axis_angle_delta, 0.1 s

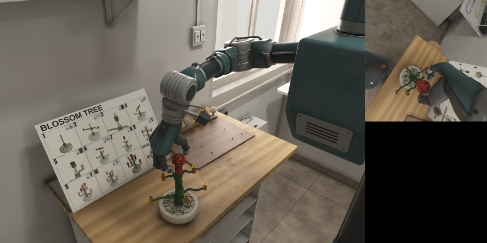R 356 186 215, 3 -47 -88, 14 88 -46, 49, tips 15 15 124, 24 79 126, 6 79 125, -10 40 66, -21 39 59. Camera -97 619 703, 61 -61 -50, -70 -71 1

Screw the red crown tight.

position: -0.2 -0.1 0.0; rotation: -0.01 0.01 1.00 29.0; gripper: 4.9; thumb: -0.1 0.0 0.0; index: 0.0 0.0 0.0; middle: 0.0 0.0 0.0; ring: 0.0 0.0 0.0; little: 0.0 0.0 0.0
